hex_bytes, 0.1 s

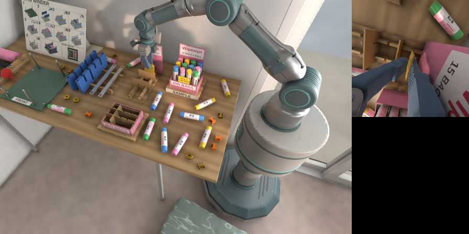R -125 751 895, -1 100 0, 34 0 94, 8. Base. Camera 827, 2 80 59, 100 -2 0

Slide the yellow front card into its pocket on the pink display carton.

8007FA80A800800800FFF800800800
